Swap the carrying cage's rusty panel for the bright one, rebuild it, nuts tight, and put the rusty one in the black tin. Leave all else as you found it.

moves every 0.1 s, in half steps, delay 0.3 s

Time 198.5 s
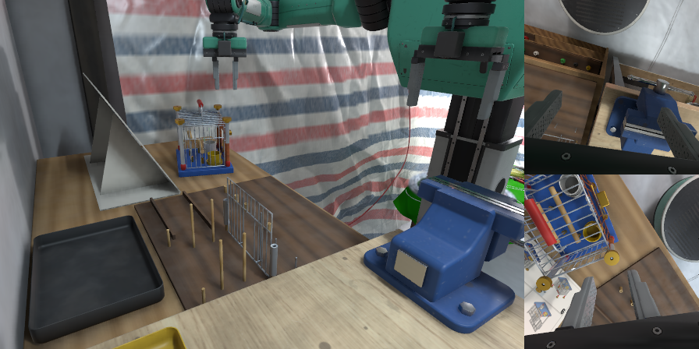C523 R475532482500600500600500505037e507482569 L578526390500600500559500420110e614482305

R502498499500502500500
hold
hold
R504518501
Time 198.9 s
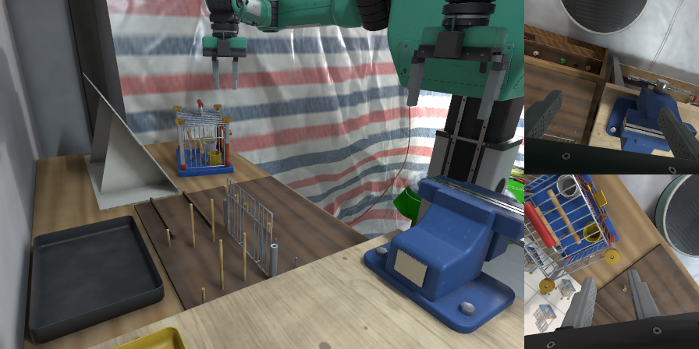C523 R475532481500600500600500500037e507482569 L578526390500600500559500420110e614482305

R504540501500502500500
R504550499
R504550499501502502500
R504552501
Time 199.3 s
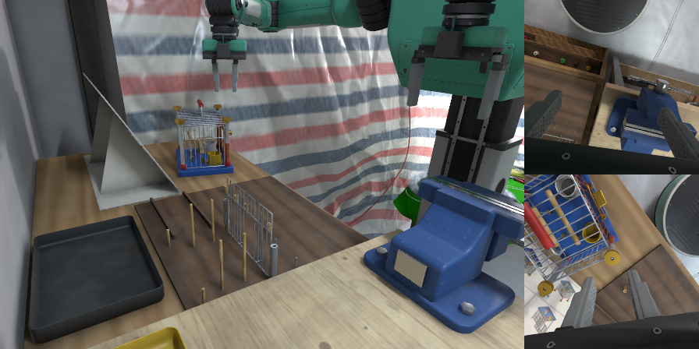C523 R475535481500600500600500499037e507482569 L578526390500600500559500420110e614482305

R504550501500502500500
R504544499500502500500e494506494
R504538499
R504520499
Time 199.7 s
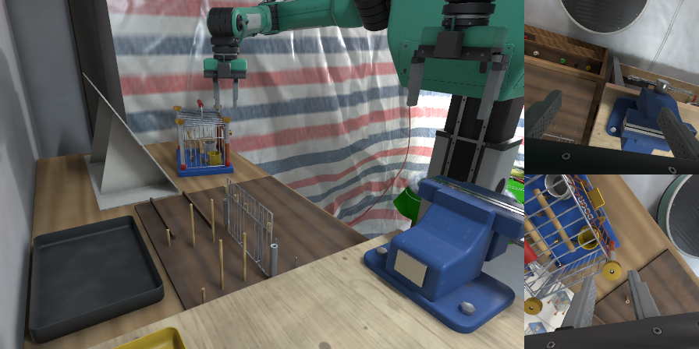C523 R475547482500600500600500498037e507484569 L578526390500600500559500420110e614482305

R504506501
hold
hold
R502498499500452500480
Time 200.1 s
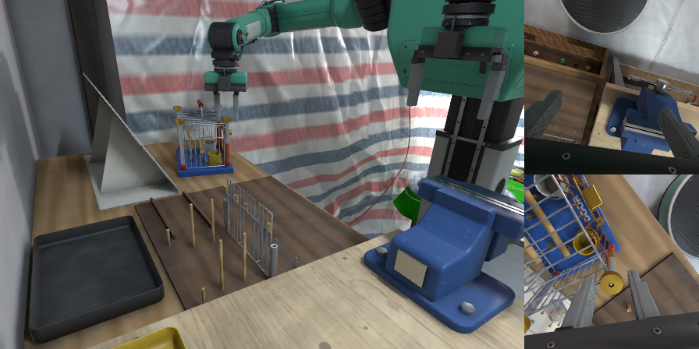C523 R475554481500600501600500497037e506485568 L578526390500600500559500420110e614482305

R502498499500402500500
R502496499500384500500
R504496499500382500500
R504496499500382500500
R504496499500382500500
